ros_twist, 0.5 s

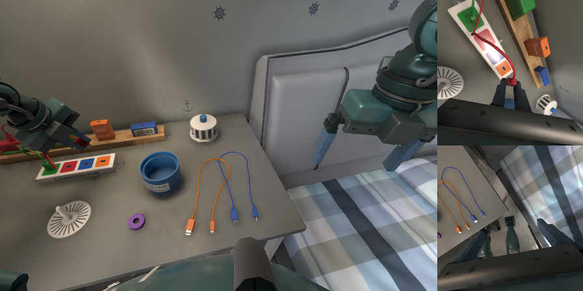R 369 -193 996, 0 0 -100, 0 -100 0, 110. L 438 426 894, 41 -5 -91, 84 -37 40, 17. Base. Camera 111 11 1250, 71 10 -69, 14 -99 0

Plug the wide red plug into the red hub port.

right_twist: {linear: {x: 0.000, y: 0.000, z: 0.000}, angular: {x: 0.00, y: 0.00, z: 0.00}}
right_gripper: {position: 0.110}
left_twist: {linear: {x: -0.069, y: 0.103, z: -0.038}, angular: {x: 0.87, y: -0.18, z: -0.79}}
left_gripper: {position: 0.000}
cmd_vel: {linear: {x: 0.000, y: 0.000}, angular: {z: 0.000}}
